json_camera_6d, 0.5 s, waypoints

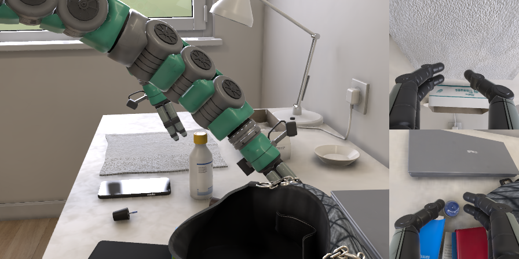R 197 132 740, 65 76 -7, -12 0 -99, 31, tips 0 -24 145, 12 23 146, -12 24 146. L -44 1 1062, 44 84 32, -11 -30 95, 33, tips 0 26 146, 12 -24 147, -12 -25 147. Camera 390, -2 -95 -30
{"right": {"position": [0.197, 0.132, 0.740], "rotation": [0.750, -0.655, -0.092, -0.118, 0.004, -0.993], "gripper": 0.031, "thumb": [0.000, -0.024, 0.145], "index": [0.012, 0.023, 0.146], "middle": [-0.012, 0.024, 0.146]}, "left": {"position": [-0.044, 0.001, 1.062], "rotation": [-0.893, 0.448, 0.038, -0.110, -0.299, 0.948], "gripper": 0.033, "thumb": [0.000, 0.026, 0.146], "index": [0.012, -0.024, 0.147], "middle": [-0.012, -0.025, 0.147]}}

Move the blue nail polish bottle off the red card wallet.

{"right": {"position": [0.197, 0.132, 0.740], "rotation": [0.750, -0.655, -0.093, -0.118, 0.005, -0.993], "gripper": 0.017, "thumb": [0.000, -0.018, 0.145], "index": [0.012, 0.015, 0.147], "middle": [-0.012, 0.016, 0.146]}, "left": {"position": [-0.044, 0.001, 1.062], "rotation": [-0.893, 0.448, 0.038, -0.110, -0.299, 0.948], "gripper": 0.033, "thumb": [0.000, 0.026, 0.146], "index": [0.012, -0.024, 0.146], "middle": [-0.012, -0.024, 0.147]}}
